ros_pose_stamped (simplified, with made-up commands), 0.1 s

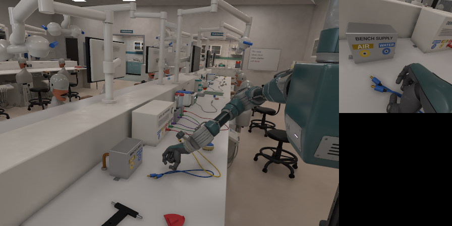R 492 -222 901, 27 32 -91, 76 -65 0, 14, tips 18 27 107, 18 67 108, 6 43 74, -10 40 66, -21 39 59. Base. Camera 280 569 1385, 25 -93 -27, -96 -28 6
pose: {position: {x: 0.4919, y: -0.2224, z: 0.9007}, orientation: {x: -0.887, y: -0.410, z: -0.193, w: 0.091}}
gripper: {position: 0.0137}
thumb: {thumb_x: 0.0177, thumb_y: 0.0266, thumb_z: 0.1067}
index: {index_x: 0.0175, index_y: 0.0675, index_z: 0.1076}
middle: {middle_x: 0.0059, middle_y: 0.0430, middle_z: 0.0741}
ring: {ring_x: -0.0101, ring_y: 0.0401, ring_z: 0.0663}
little: {little_x: -0.0211, little_y: 0.0391, little_z: 0.0593}
base: {forward: 0.0000, left: 0.0000, turn_left: 0.000}

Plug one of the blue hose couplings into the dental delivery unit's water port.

pose: {position: {x: 0.4936, y: -0.2217, z: 0.8991}, orientation: {x: -0.886, y: -0.414, z: -0.189, w: 0.091}}
gripper: {position: 0.0135}
thumb: {thumb_x: 0.0177, thumb_y: 0.0267, thumb_z: 0.1067}
index: {index_x: 0.0176, index_y: 0.0670, index_z: 0.1077}
middle: {middle_x: 0.0059, middle_y: 0.0431, middle_z: 0.0737}
ring: {ring_x: -0.0103, ring_y: 0.0402, ring_z: 0.0656}
little: {little_x: -0.0216, little_y: 0.0389, little_z: 0.0595}
base: {forward: 0.0000, left: -0.0002, turn_left: 0.000}
